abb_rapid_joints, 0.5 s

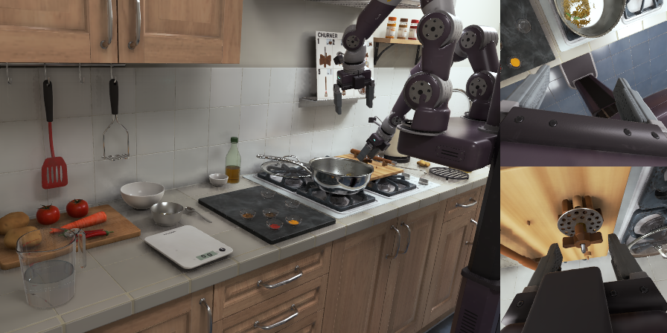R joints 11 26 79 52 137 10 31, 524 -248 121, 52 3 -85, -4 100 0, 71. L joints 10 -1 5 137 30 41 118, 319 159 393, 9 -32 -94, -49 -84 23, 94. Torso joints 973. Base. Camera -563 1348 603, 72 -63 -29, -64 -77 6
T_ROB_R: MoveAbsJ [10.6,26.0,78.7,52.1,137.1,10.3,31.3], vmax, fine, tool0;
T_ROB_R: g_MoveTo 70.7;
T_ROB_L: MoveAbsJ [9.9,-1.1,5.1,137.2,30.5,40.6,117.6], vmax, fine, tool0;
T_ROB_L: g_MoveTo 94.0;
Set_torso [973.1];
Set_base [0.0,0.0,0.0];

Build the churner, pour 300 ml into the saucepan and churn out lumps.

T_ROB_R: MoveAbsJ [11.9,22.7,69.1,64.1,126.1,9.6,32.5], vmax, fine, tool0;
T_ROB_R: g_MoveTo 64.6;
T_ROB_L: MoveAbsJ [9.8,-1.0,5.1,137.1,30.5,40.5,117.7], vmax, fine, tool0;
Set_base [0.1,0.0,0.0];
